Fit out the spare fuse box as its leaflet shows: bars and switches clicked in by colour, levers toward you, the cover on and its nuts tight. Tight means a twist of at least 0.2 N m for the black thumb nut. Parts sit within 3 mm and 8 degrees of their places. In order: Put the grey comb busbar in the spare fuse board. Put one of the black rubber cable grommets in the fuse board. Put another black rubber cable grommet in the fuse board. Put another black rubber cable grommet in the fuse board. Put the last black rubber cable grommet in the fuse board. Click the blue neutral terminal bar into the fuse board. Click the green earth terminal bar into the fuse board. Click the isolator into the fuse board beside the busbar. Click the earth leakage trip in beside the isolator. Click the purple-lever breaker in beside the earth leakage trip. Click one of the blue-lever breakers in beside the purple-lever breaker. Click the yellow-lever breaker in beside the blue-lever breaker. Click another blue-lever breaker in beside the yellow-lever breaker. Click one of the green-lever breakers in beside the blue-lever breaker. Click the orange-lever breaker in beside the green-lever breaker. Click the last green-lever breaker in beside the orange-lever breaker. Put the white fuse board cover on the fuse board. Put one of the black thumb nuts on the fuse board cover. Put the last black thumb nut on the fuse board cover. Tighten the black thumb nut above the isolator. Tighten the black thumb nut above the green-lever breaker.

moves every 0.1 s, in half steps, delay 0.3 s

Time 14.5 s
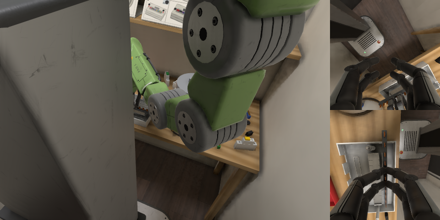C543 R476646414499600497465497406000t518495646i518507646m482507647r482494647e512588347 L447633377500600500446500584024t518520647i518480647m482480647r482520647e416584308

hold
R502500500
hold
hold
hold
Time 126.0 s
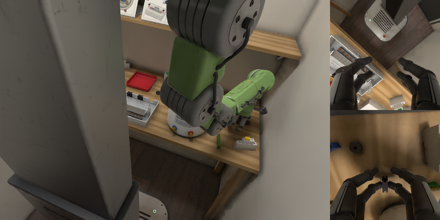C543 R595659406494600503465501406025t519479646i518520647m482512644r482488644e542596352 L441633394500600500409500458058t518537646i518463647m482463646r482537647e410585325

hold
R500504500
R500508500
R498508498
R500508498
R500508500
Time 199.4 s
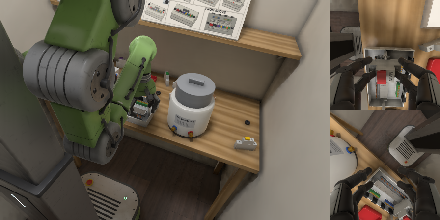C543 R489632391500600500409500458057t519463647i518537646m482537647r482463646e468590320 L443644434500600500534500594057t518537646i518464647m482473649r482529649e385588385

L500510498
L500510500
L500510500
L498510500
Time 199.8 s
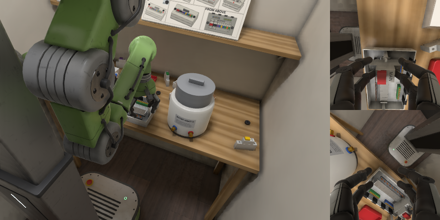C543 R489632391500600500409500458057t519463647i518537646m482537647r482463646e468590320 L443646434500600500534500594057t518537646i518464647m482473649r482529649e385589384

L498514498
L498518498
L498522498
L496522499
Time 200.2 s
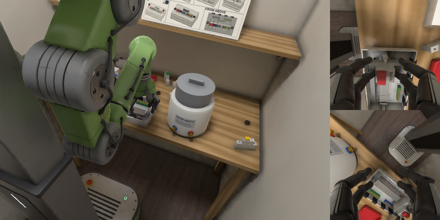C543 R489632391500600500409500458057t519463647i518537646m482537647r482463646e468590320 L444647434501600501534499594057t518537646i518464647m482473648r482529649e385589384

hold
L498510498
L498502498
L498498498
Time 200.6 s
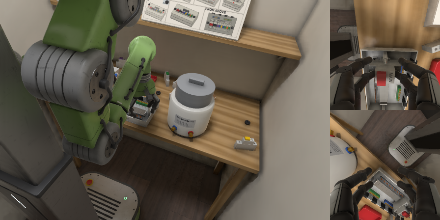C543 R489632391500600500409501458057t519463647i518537646m482537647r482463646e468590320 L444648434501600501534499594057t518537646i518464647m482473648r482528648e385589384

L498494498
hold
hold
hold
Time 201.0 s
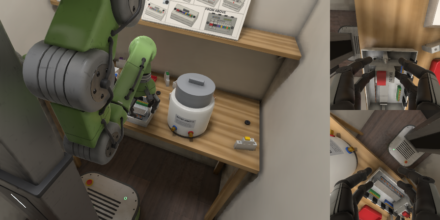C543 R489632391500600500409500458057t519463647i518537646m482537647r482463646e468590320 L443648434500600500534500594057t518537646i518464647m482473648r482529649e384589384

hold
Lm500490500r500508500
Lm500485500r500514500
Lm500484500r500516500
Lm500489499r500509499
Lm500499498r500499498
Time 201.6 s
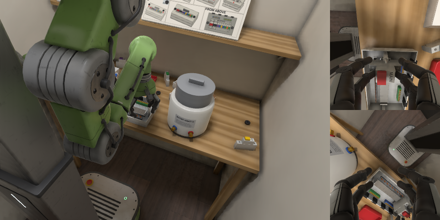C543 R489632391500600500409500458057t519463647i518537646m482537647r482463646e468590320 L443648434500600500534500594057t518537646i518464647m482472649r482530649e385589384

Lm500503498r500495498
Lm500504499
Lr500498499
hold
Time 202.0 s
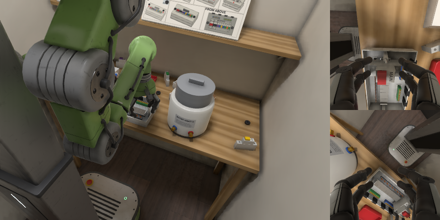C543 R489632391500600500409500458057t519463647i518537646m482537647r482463646e468590320 L443647434500600500534500594057t518537646i518464647m482459647r482541648e385589384

Lm500501500
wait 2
R509500523503488495500 L500488500
R517500548505472491500 L498474498
R527498577506456485500 L489458495
R534498598509446479500 L474450487
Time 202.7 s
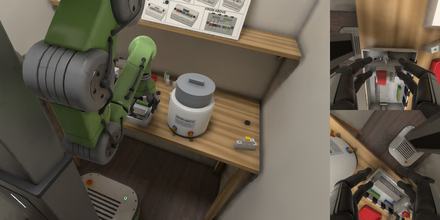C543 R489632391501600500409501458057t519463647i518537646m482537647r482463646e469591321 L443647434500600500534500594057t518537646i518464647m482462647r482538647e385589384

R542498609509440475500 L446454473
R544500611506438473500 L419466459
R546500609506436471500 L404480449e431484429
R547500606504434469500e508512539 L398486448e437496422
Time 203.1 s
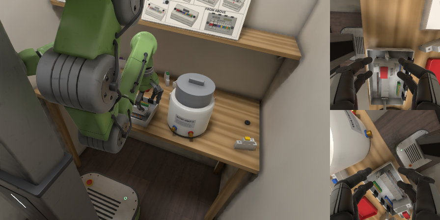C543 R496633409511599507428513431057t519463647i518537646m482537647r482463646e474594335 L440638432500600501534499594057t518537646i518464647m482462647r482538647e380585380

R553504606501432467500e506496527 L397492446498502502500e444502417
R561506605499432466500e506486527 L400492447e453498412
R567510602497434466500e506488525 L404496449498500502500e469496405
R569510599495434466500 L410496452
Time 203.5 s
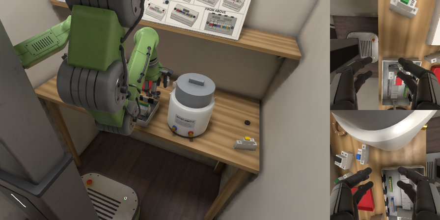C543 R506633431525595517470525408058t519463647i518537646m482537647r482463646e477595349 L420634423501600501534499594057t518537646i518464647m482462647r482538647e367584364

R570512597493436465500 L428496462
R570512593493440465500 L450496473
R562514580492448469500 L474498486
R554510567492458473500
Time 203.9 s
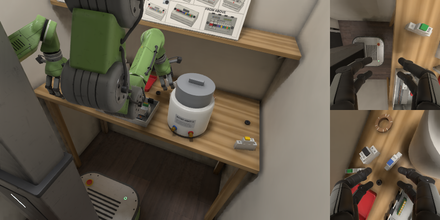C543 R520635453536589529522522405058t519463647i518537646m482537647r482463646e480592363 L401633413501600500535499594057t518537646i518464647m482462647r482538647e363581345

R544512554495466477500
R534514542496474482500
R522518527498482488500e506498513 Le501508504
R514518516499488492500
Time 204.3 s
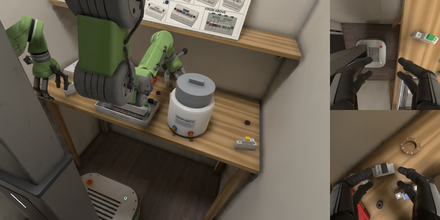C543 R533638469543583536556507417058t519463647i518537646m482537647r482463646e484592374 L397632410500600500535500594057t518537646i518464647m482462647r482538647e365581341

R507514507
R505506503500496498500
hold
hold
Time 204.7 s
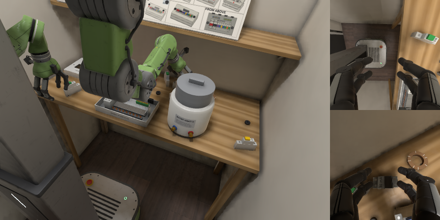C543 R537641475545580539566500425058t519463647i518537646m482537647r482463646e486591377 L397632410500600500535500594057t518537646i518464647m482462647r482538647e365582341

hold
hold
hold
L498500498
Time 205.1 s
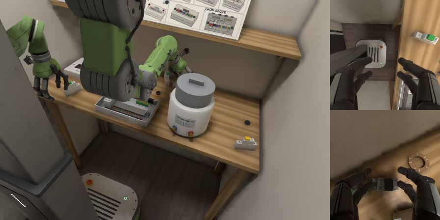C543 R538642475544580540567500426058t519463647i518537646m482537647r482463646e486591377 L397632410500600500535500594057t518537646i518464647m482462647r482538647e365582341

hold
Re500534500 Le504500497
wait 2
R498514498
R498530498
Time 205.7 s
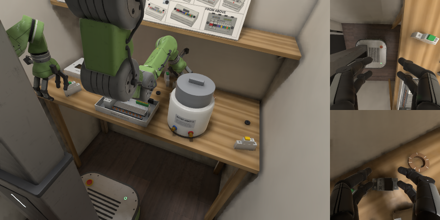C543 R537642475544580540567500426058t519463647i518537646m482537647r482463646e486596377 L396632410500600500535500594057t518537646i518464647m482462647r482538647e365582341

R498534498
R500528498502502500500
R500518498
R500508498
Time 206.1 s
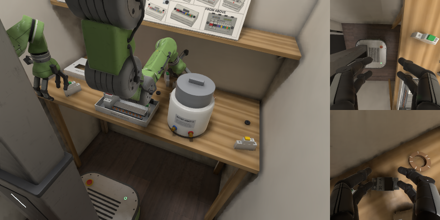C543 R537646475544580540567500425058t519463647i518537646m482537647r482463646e486596377 L396632410500600500535500594057t518537646i518464647m482462647r482538647e365582341

hold
R500500498
hold
hold
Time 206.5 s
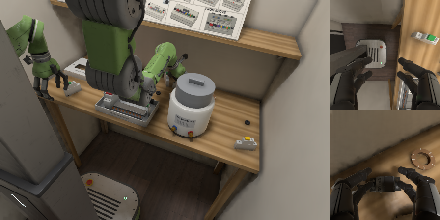C543 R537649475545580540566500425058t519463647i518537646m482537647r482463646e486597377 L396632410500600500535500594057t518537646i518464647m482462647r482538647e365582341

Rm500487501r500512501
hold
Rm500487500r500513500
Rm500486499r500514499
Rm500484497r500515498
hold
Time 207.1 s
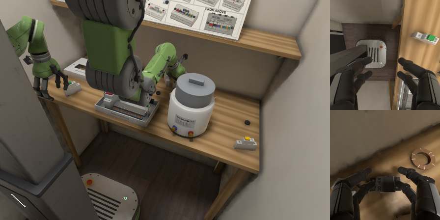C543 R537649475545580540566500425058t519463647i518537646m482529648r482471648e486597377 L396632410500600500535500594057t518537646i518464647m482462647r482538647e365582341

Rm500485497
L500500500
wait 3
R498486498
R496470499
R489456495500504500500
R480452487500510502500
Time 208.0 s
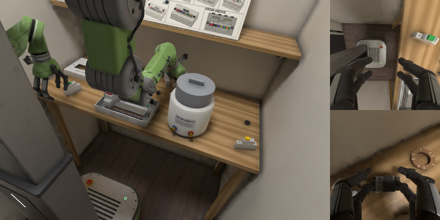C543 R537649475545580540566500425058t519463647i518537646m482528649r482472649e486597377 L396633410500600500535500594057t518537646i518464647m482462647r482538647e365582341

R460450473501518504500
R440452462499526506500
R418460449499536506500
R403466439499544506500
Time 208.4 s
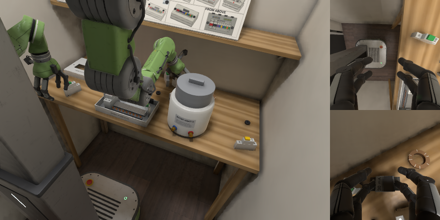C543 R534641473546580538563501422058t519463647i518537646m482528649r482471649e484596375 L396633411500600500535500594057t518537646i518464647m482462647r482538647e365582341

R394476432499548506500
R394484432497548506500
R394492432497548505500
R396496432496548501500
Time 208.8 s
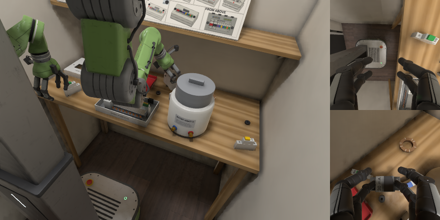C543 R517633462551582526540504409058t519463647i518537646m482528649r482471649e478595370 L396633410500600500535500594057t518537646i518464647m482462647r482538647e365582341

R394500432496548499500
R392502434496546499500
R392506436495542497500
R393508440495538497500e470448516 Le500502500
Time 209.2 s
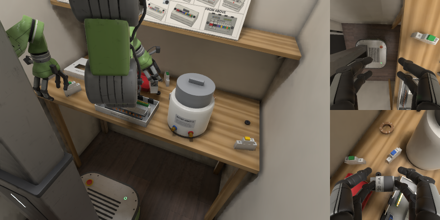C543 R496632448555583507508503400058t519463647i518537646m482528649r482471649e473593369 L396633410500600500535500594057t518537646i518464647m482462647r482538647e365582341

R402508449495534497500
R417510457495528497500
R437516466495522497500
R452516474498516498500
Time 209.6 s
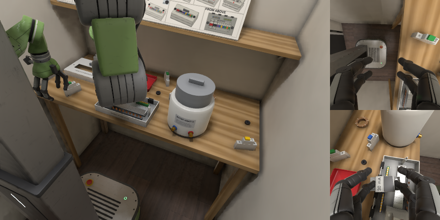C543 R474633435557582490480502402058t519463647i518537646m482528649r482472649e468584371 L396632410500600500535500594057t518537646i518464647m482462647r482538647e365582341

R471518484498510500500
R487522492
R495520497500502500500e497504505 Le500502500
R498516498e498504502
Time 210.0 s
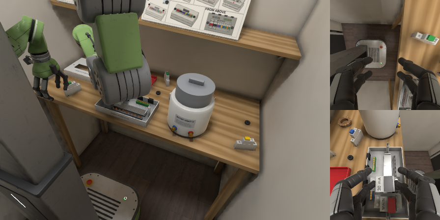C543 R461636428557580481467501406058t519463647i518537646m482528649r482472649e463579374 L396633410500600500535500594057t518537646i518464647m482462647r482538647e365582341

R500510498
hold
Re500494500 Le500502500
hold
